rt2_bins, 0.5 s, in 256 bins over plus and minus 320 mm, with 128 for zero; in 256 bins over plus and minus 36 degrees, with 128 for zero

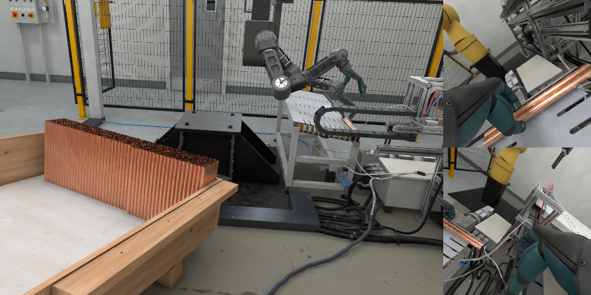R 524 -360 767, 0 0 -100, 100 0 0, 96, tips 15 -12 123, 21 106 124, 4 106 125, -13 107 122. L 629 -40 539, 1 1 -100, -100 1 -1, 29, tips 15 -25 124, 21 -69 126, 4 -69 125, -12 -70 122. Base. Camera -51 -2215 1145, -6 92 -38, 100 9 4

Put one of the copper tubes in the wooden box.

0 128 128 128 128 128 128 0 128 128 128 128 128 128 128 128 128 128 128 128 128 128 127 128 128 128 177 128 128 128 128 128 128 128 128 128 128 128 128 128 128 128
